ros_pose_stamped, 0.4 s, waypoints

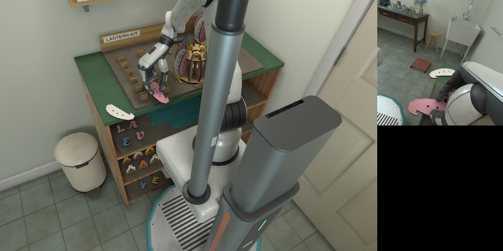R 447 51 926, -34 3 -94, 8 100 0, 10, tips 21 44 176, 22 88 178, 9 64 89, -15 61 79, -31 60 72. Base. Camera -352 417 1699, 54 -38 -75, -51 -86 7
pose: {position: {x: 0.4470, y: 0.0513, z: 0.9259}, orientation: {x: -0.040, y: -0.984, z: -0.006, w: 0.174}}
gripper: {position: 0.0105}
thumb: {thumb_x: 0.0212, thumb_y: 0.0443, thumb_z: 0.1764}
index: {index_x: 0.0224, index_y: 0.0878, index_z: 0.1782}
middle: {middle_x: 0.0094, middle_y: 0.0643, middle_z: 0.0891}
ring: {ring_x: -0.0148, ring_y: 0.0612, ring_z: 0.0793}
little: {little_x: -0.0314, little_y: 0.0599, little_z: 0.0717}
base: {forward: 0.0000, left: 0.0000, turn_left: 0.000}

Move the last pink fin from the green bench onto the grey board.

pose: {position: {x: 0.4470, y: 0.0513, z: 0.9099}, orientation: {x: -0.041, y: -0.983, z: -0.003, w: 0.177}}
gripper: {position: 0.0000}
thumb: {thumb_x: 0.0224, thumb_y: 0.0572, thumb_z: 0.1727}
index: {index_x: 0.0241, index_y: 0.0760, index_z: 0.1748}
middle: {middle_x: 0.0093, middle_y: 0.0643, middle_z: 0.0891}
ring: {ring_x: -0.0151, ring_y: 0.0616, ring_z: 0.0790}
little: {little_x: -0.0307, little_y: 0.0598, little_z: 0.0717}
